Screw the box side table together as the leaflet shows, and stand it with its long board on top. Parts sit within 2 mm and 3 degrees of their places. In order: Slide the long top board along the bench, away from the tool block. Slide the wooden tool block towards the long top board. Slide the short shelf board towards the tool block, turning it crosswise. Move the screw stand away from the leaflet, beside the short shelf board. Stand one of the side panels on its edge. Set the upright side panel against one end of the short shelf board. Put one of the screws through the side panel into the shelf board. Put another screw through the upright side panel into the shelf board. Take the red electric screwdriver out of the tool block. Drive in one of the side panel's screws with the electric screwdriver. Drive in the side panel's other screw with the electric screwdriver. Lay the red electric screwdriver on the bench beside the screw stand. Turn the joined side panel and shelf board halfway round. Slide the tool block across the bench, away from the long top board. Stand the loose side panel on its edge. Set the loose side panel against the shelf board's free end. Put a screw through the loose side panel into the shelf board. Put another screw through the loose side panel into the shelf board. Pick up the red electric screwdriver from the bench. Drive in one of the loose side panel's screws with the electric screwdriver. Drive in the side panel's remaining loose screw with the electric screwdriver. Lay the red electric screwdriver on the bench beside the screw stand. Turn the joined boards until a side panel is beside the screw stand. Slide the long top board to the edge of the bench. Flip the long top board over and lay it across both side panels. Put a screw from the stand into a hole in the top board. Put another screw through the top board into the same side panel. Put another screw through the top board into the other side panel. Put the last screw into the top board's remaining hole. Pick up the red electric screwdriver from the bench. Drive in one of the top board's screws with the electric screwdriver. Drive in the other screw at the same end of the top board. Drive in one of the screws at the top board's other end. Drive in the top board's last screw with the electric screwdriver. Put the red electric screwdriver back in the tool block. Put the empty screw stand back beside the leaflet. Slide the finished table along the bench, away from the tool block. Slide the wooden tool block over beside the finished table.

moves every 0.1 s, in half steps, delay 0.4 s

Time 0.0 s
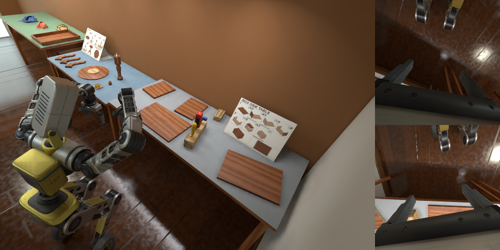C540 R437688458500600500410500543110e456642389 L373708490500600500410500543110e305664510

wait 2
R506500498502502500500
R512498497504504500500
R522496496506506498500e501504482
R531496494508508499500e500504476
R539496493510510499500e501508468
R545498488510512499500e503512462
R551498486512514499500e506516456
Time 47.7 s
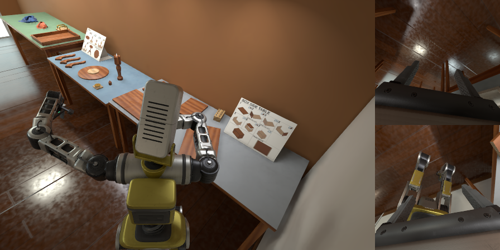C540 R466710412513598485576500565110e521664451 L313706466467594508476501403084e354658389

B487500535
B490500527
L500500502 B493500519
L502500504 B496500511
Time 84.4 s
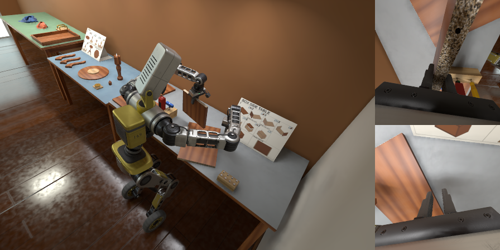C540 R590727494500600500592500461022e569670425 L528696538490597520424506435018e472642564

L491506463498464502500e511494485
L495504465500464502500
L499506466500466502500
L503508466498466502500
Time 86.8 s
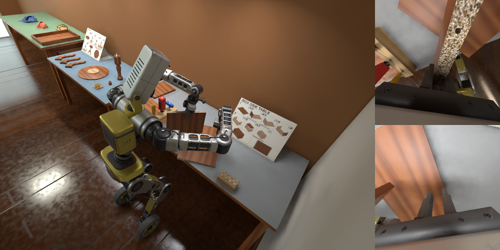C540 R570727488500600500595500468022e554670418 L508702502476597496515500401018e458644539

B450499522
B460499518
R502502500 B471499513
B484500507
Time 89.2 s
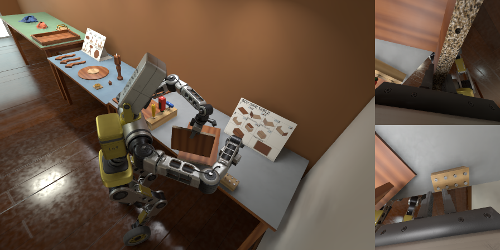C540 R576727427500600500577500436022e536670367 L524702462476597505478500402018e491644514

R493538489500502500500 L518514477
R488570481500504500500 L536532455500502500500
R489558483 L543542441
L540540447
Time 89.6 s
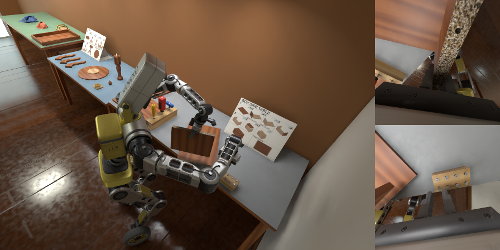C540 R576727427500600500577500436022e536670367 L524702462476597505478500402018e490644514

R500500502 L527534464500502498500
R500500500 L513528483
L504514494
hold
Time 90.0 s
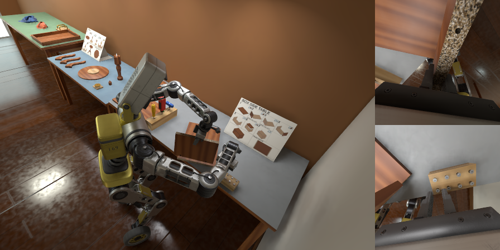C540 R574737424500600500575500434022e534674364 L532710452475597506477500403018e495651500

hold
hold
hold
hold
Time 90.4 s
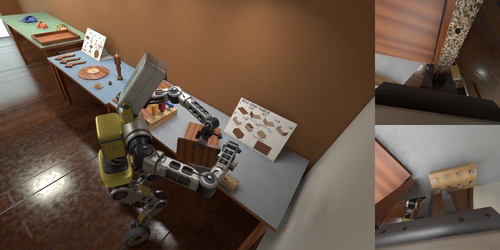C540 R574737424500600500575500434022e535674364 L533714449476597506476500403018e496654497

L500496502
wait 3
L502508498500498500500
L504520498
L504522502
L503512506
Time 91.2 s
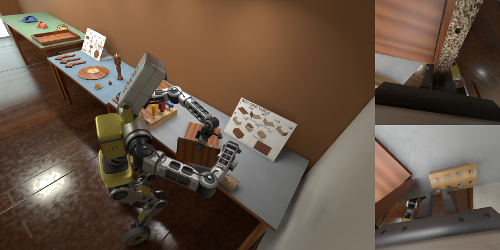C540 R574737424500600500575500434022e534674364 L533714450476597506477500403018e496654497

L501504508
L502500506
L502498504
L502498504
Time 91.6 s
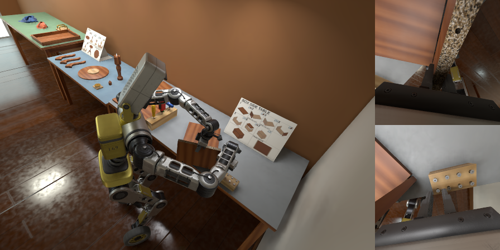C540 R574737424500600500575500434022e535674364 L534719450476597506477500403018e496656497

L502500504
L502502502
hold
hold
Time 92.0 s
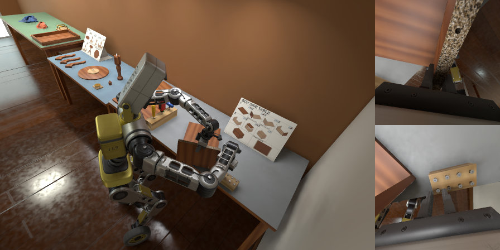C540 R574737424500600500575500434022e534674364 L534719451476597505478499403018e496657498

L500498502
hold
R500502500
R500516500
R500530500
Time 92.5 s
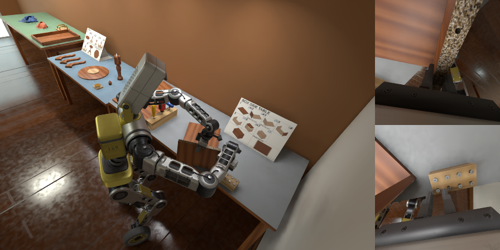C540 R574737424500600500575500434022e534674364 L534720451476597505478499403018e496657498

R500536500
R500534500
R498522500
hold
hold
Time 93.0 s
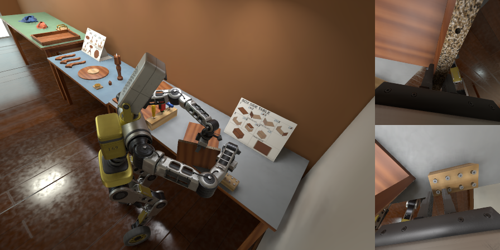C540 R574740424500600500575500434022e535676365 L534720451476597505478499403018e496657498

R500498500500500500497
hold
R502500500500500500497
hold
